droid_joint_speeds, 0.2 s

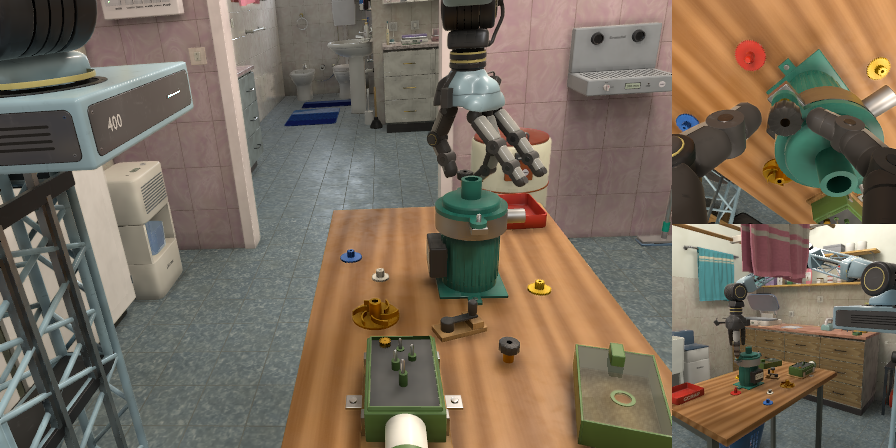R joints 21 69 66 107 -75 62 122, 643 261 192, 0 0 -100, 72 -70 0, 37, tips 0 -31 176, 30 125 157, 0 29 178, -30 125 157. Torso joints 679. Base. Camera 486 -658 488, -8 92 -39, 100 6 -7

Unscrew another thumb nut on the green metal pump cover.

[-0.06, -0.12, -0.13, 0.00, 0.12, -0.13, 1.50, 0.76, 0.000, 0.000, 0.000, 0.000, 0.000, 0.000, 0.000, 0.000, 0.000, 0.000, 0.000, 0.000, -0.006, 0.000, 0.000, 0.00]
